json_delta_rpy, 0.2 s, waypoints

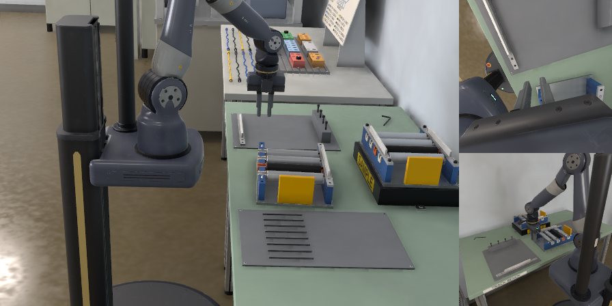R 359 144 120, 0 0 -100, 100 -2 0, 20. Base. Camera 184 -1636 756, 4 92 -40, 100 -3 4

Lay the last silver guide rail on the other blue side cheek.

{"arm": {"position": {"x": -46.7, "y": 85.9, "z": -9.3}, "rotation": {"roll": 0.3, "pitch": 0.4, "yaw": -2.8}}}
